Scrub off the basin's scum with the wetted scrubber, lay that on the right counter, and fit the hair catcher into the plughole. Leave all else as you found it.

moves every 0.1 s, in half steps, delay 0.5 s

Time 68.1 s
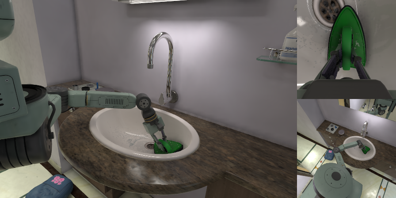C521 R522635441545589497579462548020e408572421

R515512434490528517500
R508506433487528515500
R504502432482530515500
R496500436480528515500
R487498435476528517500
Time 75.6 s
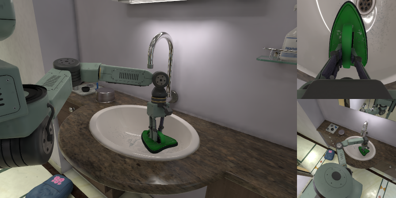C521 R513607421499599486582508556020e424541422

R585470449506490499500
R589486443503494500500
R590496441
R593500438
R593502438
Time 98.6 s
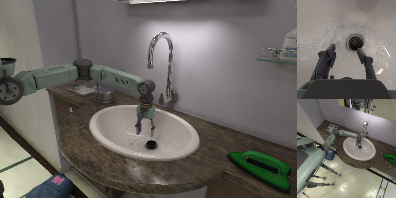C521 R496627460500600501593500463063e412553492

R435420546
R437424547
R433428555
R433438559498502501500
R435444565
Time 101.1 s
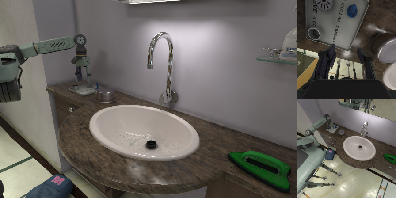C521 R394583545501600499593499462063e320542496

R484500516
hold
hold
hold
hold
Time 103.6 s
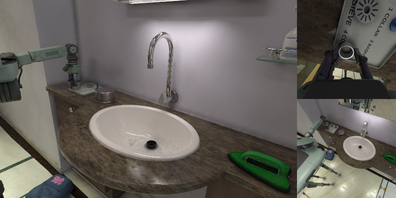C521 R376599560500600500593500462042e315551495

hold
hold
R502462499
R503426497
R508412491
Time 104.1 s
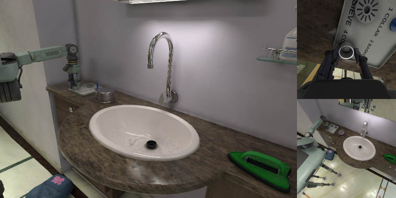C521 R376599560500600500593500462042e315551495

R516422484
R531440473
R546460458
R562478443
R571492433
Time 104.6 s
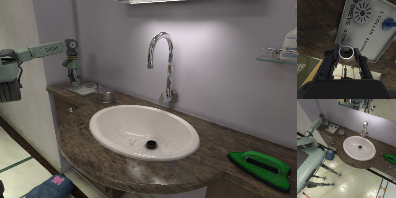C521 R376587560500600500593500462042e316545494

R578498427
R581500424
R579500425
R579500426
R581500424
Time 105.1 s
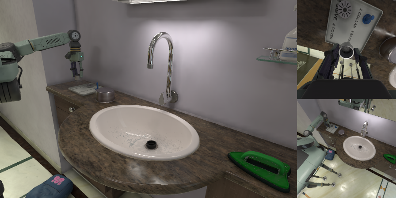C521 R390577547500600500593500462042e320539495

R581500424
R581498424
R579498426
R579500426
R581504424e566482510
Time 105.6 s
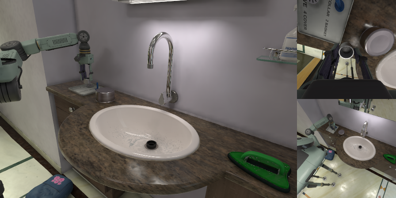C521 R411577527500600500593500462042e328536498

R576510428e565482507
R576518428e569492507
R572530429
R570542430
R568550430
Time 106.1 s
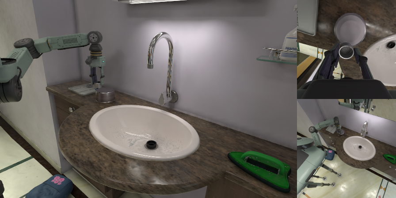C521 R433578506500600500593500462042e344532502

R567552433
R565554435
R566558437
R565564441
R563570448
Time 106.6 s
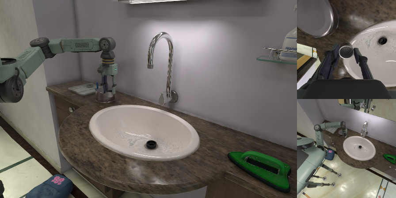C521 R453587487500600500593500462042e364533503

R561576453
R561576460
R564570463
R568560468
R573546473
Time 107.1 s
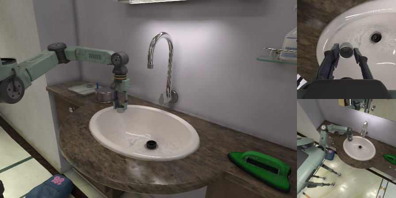C521 R470603471500600500593500462042e385539502

R578532475
R581522478
R582520482
R571522486
R553528489
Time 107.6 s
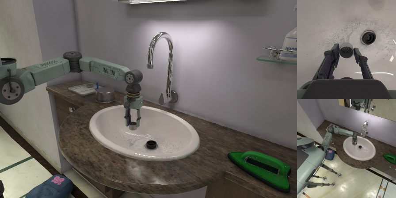C521 R488621461500600500593500462042e405549495

R531536492
R513540496
R504526499
hold
hold
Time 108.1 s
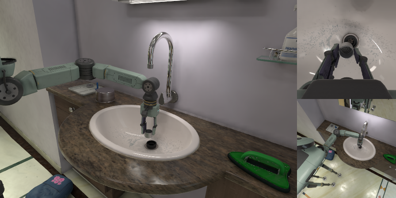C521 R507628456500600500593500462042e422555484

hold
hold
hold
R501502502
R501506502
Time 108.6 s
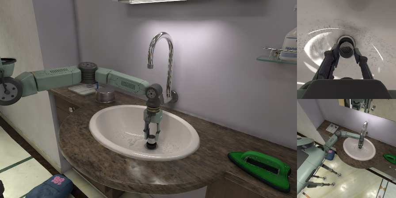C521 R509633455500600500593500462042e424558483

R501510502
R501510502
R501510502
R500510500
R500510500
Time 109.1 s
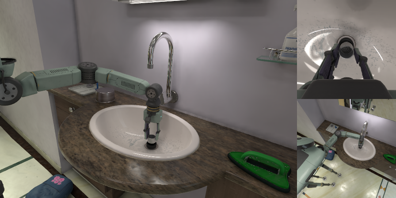C521 R509634456500600500593500462042e424558482

R500510500
R500510500
R500510500
R500510500
R498510501
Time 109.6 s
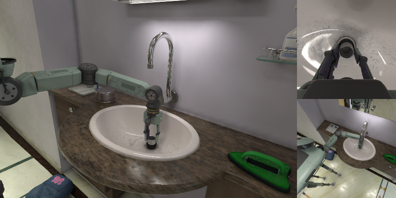C521 R509636456500600500593500462042e424560482

R498510501
R500510500
R500508500
R500500500
hold
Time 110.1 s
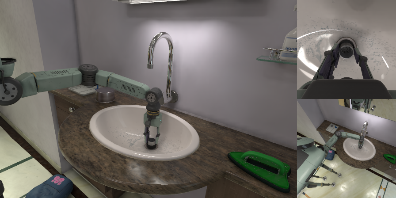C521 R509639456500600500593500462042e424561482

hold
hold
hold
hold
R500500500500500500512
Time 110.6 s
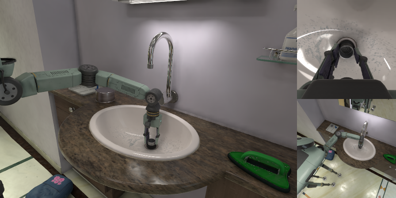C521 R509640456500600500593500462042e424561482

R500498500
hold
R500496500
R500496500
R500490500
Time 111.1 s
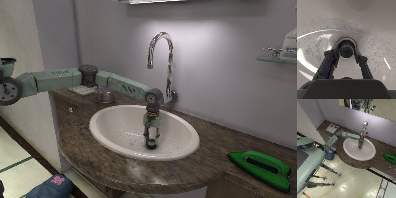C521 R509640456500600500593500462044e424562482

R494464502
R481438506500500500478
R452436513
R423450520
R405460526
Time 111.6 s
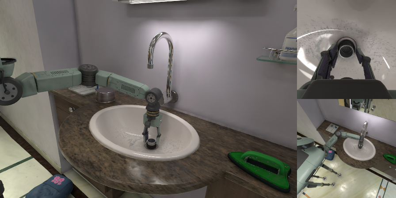C521 R509639456500600500593500462054e424561482

R402458527
R407448532
R417438535
R426428538
R434422542
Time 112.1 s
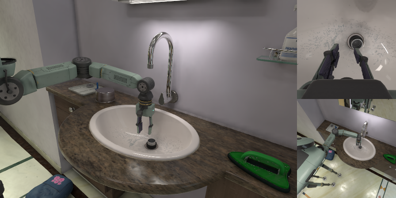C521 R494624460501600500593499462036e410551493

R437422545
R434424550
R433430559
R431438566
R431446568
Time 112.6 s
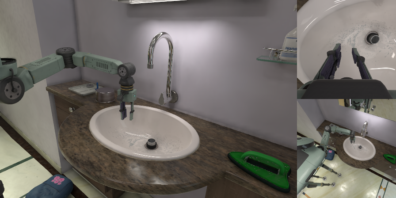C521 R473607469501600500593499462032e388540501

R431448572
R434452576
R436460577
R439474586
R446486593
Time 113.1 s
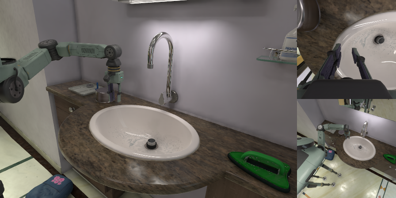C521 R454589485501600500593499462032e365533503

R454500599
R457506602
R456510604
R456510604
R456510604
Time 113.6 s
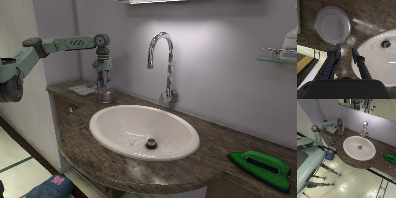C521 R438580508501600500593499462032e348533502

R457510604
R457510604
R458512606
R458512606
R461510596
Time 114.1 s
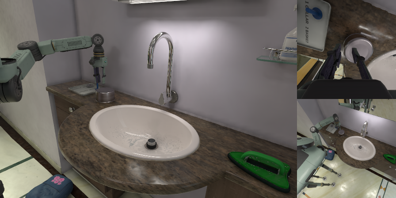C521 R426582536500600499593499462032e343537503

R475506560
hold
hold
hold
hold
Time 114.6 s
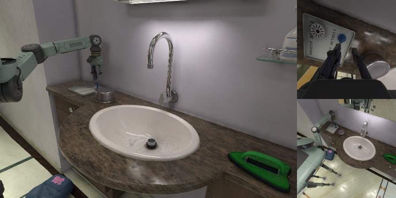C521 R414585563500600499593499462032e348541505

hold
R503500501
hold
R503500501
hold
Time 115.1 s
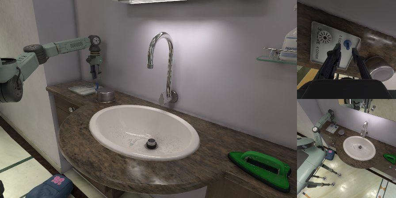C521 R413585566500600500593500462032e348541505

hold
hold
R502526493
R503552489
R501556491
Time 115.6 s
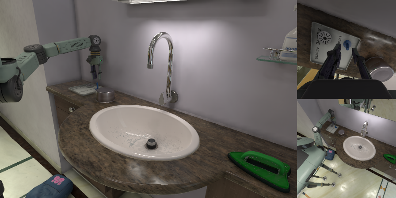C521 R413585566500600500593500462032e349541505

R501540496
R501520497
hold
hold
R500500500500500500475
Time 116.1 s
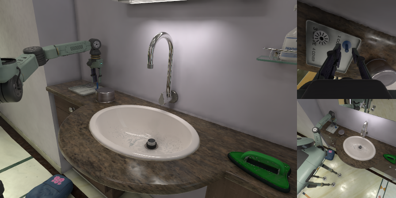C521 R414593564500600500593500462032e346545505

hold
hold
hold
hold
hold
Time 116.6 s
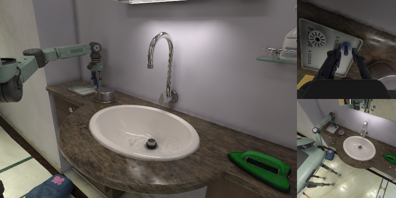C521 R414596564500600500593500462031e346546505

hold
hold
hold
hold
R498500501
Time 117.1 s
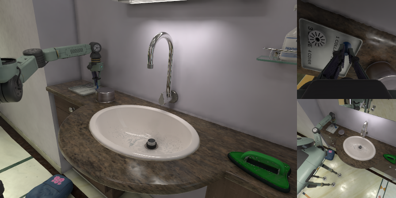C521 R414596564500600500593500462010e346546505

hold
R498500501
hold
hold
R502462499
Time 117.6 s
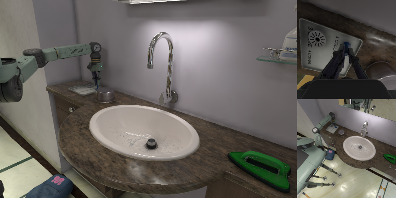C521 R414596564500600500593500462010e346546505

R505426496
R508412487
R510424480
R518444463
R526462443
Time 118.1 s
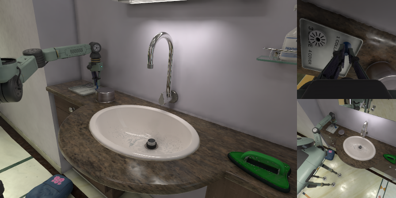C521 R414593564500600500593500462010e346545505

R534480422
R539492406
R539498399
R541500397
R542502401
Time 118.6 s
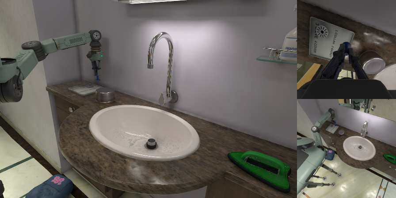C521 R418575556500600500593500462010e347535503

R545500398
R543500396
R543502398e520482498
R546506399
R548514407
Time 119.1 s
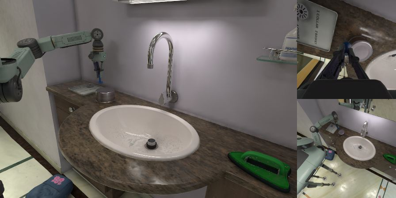C521 R428574530500600501593500462010e345533502

R553528416
R557540421
R561550428
R563556434
R565562433
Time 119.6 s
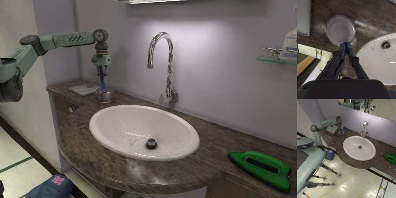C521 R440575503500600501593500462010e351529502

R565562435
R565564440
R564568444
R561574449
R559576456
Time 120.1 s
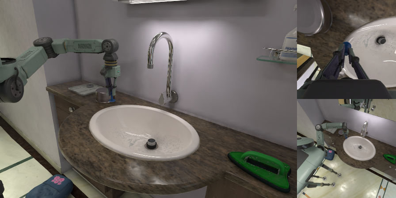C521 R457589483500600500593500462010e369532503

R561574462
R566570462
R569552467
R576536469
R580518475
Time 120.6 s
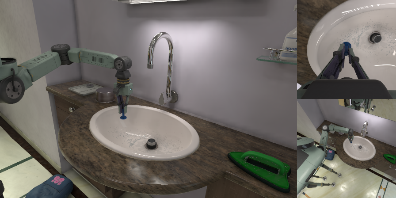C521 R474608469499600500593500462010e390541501

R585508477
R582502480
R572506483
R551520488
R525532494
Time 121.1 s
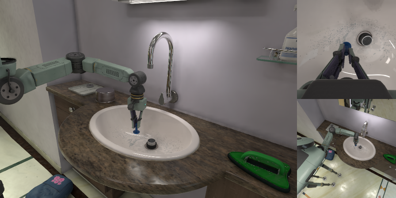C521 R493621460500600500593500462010e410549493

R510524497
R502508499
hold
hold
hold
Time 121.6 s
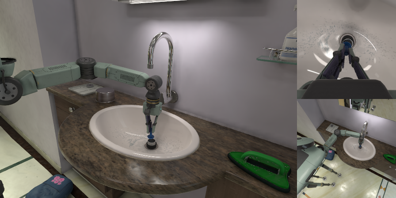C521 R509625456500600500593500462010e423554483

R500504500
R500510500
R500512500
R500512500
R500510500
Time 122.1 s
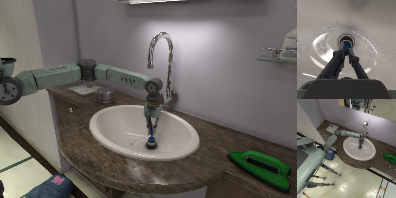C521 R509626456500600500593500462010e423554483

R500510500
R500512500
R500512500
R500512500
R500512500
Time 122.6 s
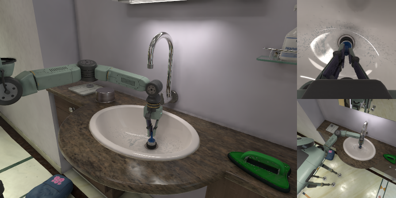C521 R509629456500600500593500462010e424556483

R500512500
R500510500
R500510500
R500510500
R501512502
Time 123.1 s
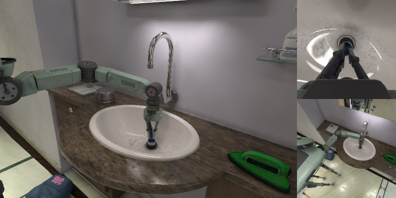C521 R509632456500600500593500462010e424557483

R501510502
R500500500
hold
hold
hold
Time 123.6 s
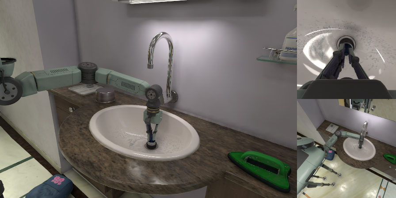C521 R509635456500600500593500462010e424559482

hold
hold
R500498500500500500517
hold
R500498500
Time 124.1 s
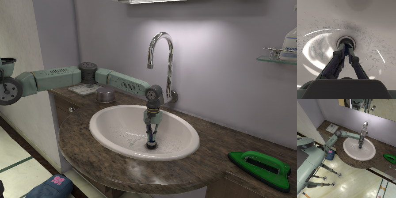C521 R509635456500600500593500462009e424559482

R500498500
R500496500
R498490501
R497462503
R491436505500500500537
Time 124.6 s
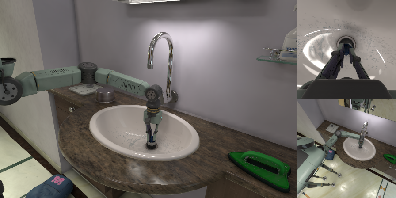C521 R509635456500600500593500462023e424558482

R467436508
R440456515
R417478522
R403486526
R401478531499498503500
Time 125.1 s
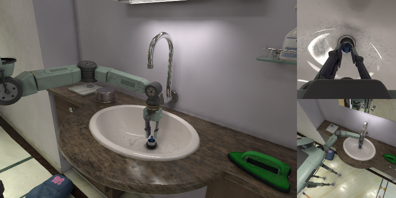C521 R508627456500600500593500462027e423554484

R410462533499496503500
R421444536499494503500
R431430541501492502500
R436422543501490502500
R437424547499490503500
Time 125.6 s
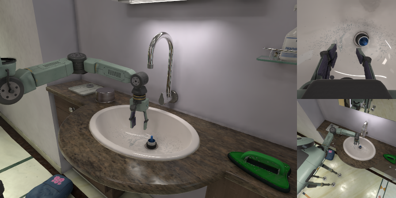C521 R487619462501600500593499463064e403547496

R435428554498490501500
R435436559498488501500
R431440568501488502500
R430446570501488502500
R431450572501486502500
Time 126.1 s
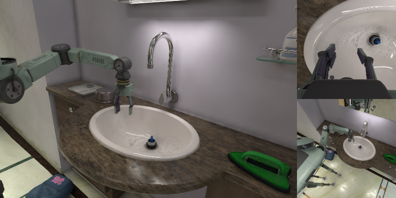C521 R468601473500600500595500470064e382536502

R433456574501486502500
R437466579501488502500
R437476585500490500500
R440490588500492500500
R442500596501492502500
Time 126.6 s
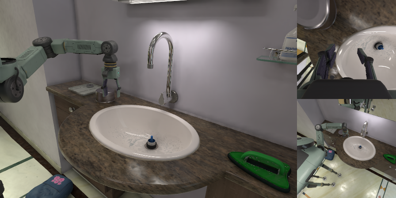C521 R449585491501600500598499481064e359530503

R445506597501494502500
R447508597500494500500
R447508597500492500500
R447508597501492502500
R445508597503492501500
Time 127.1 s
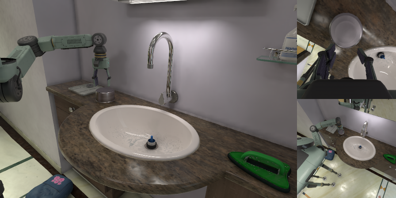C521 R432580514500600500600500490064e344531501

R446508595503494501500
R447508597502494499500
R447508599502492499500
R445508599503492501500
R448506594503494501500
